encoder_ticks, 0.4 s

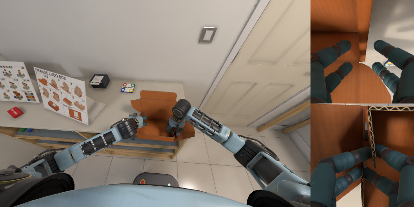R joints 35 27 -58 101 44 -97 -33, 412 -94 838, 0 0 -100, 0 100 0, 0, tips 18 7 122, 19 20 130, -19 7 125, -19 -7 126. L joints 14 39 -53 125 0 -78 -30, 444 127 880, 65 -3 -76, 4 100 0, 30, tips 19 23 131, 19 -23 131, -19 -23 131, -19 23 131. Torso joints 753. Base. Head 4 52. Camera 127 6 1446, 62 4 -79, 7 -100 0
2444,2357,1387,3200,2544,944,1673,0,18,7,122,19,20,130,-19,7,125,-19,-7,126,2204,2494,1449,3473,2049,1163,1710,30,19,23,131,19,-23,131,-19,-23,131,-19,23,131,753,0,0,2048,2093,2636

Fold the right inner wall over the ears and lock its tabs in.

2444,2356,1383,3197,2540,946,1673,0,18,19,112,19,-2,122,-19,-5,119,-19,3,121,2323,2368,1487,3413,2282,932,1627,30,19,23,131,19,-22,131,-19,-23,131,-19,23,131,753,0,0,2048,2093,2636
